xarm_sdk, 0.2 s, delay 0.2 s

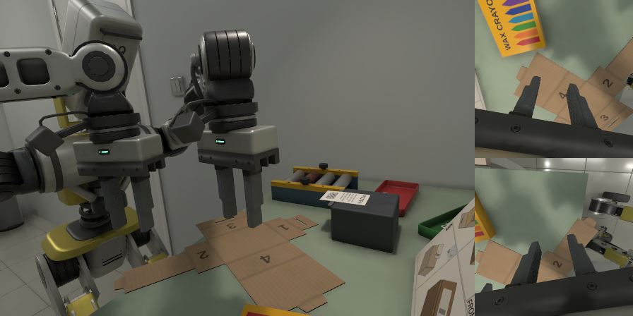R 427 -114 146, 0 0 -100, -93 -38 0, 39. L 549 -12 146, 0 0 -100, -100 7 0, 39. Base. Camera 787 -266 301, -67 72 -21, 74 66 -9
right.set_servo_cartesian([427.3, -113.5, 146.4, -180.0, 0.1, -67.8])
right.set_gripper_position(300)
left.set_servo_cartesian([549.3, -12.3, 145.8, -179.9, 0.0, -94.2])
left.set_gripper_position(301)
base.move(0.0, 0.0, 0.0)

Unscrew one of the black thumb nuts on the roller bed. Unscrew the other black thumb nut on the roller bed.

right.set_servo_cartesian([426.9, -112.9, 146.8, -179.9, 0.0, -67.8])
left.set_servo_cartesian([549.1, -11.8, 146.0, -179.8, -0.1, -94.2])
base.move(35.9, 4.8, 14.0)
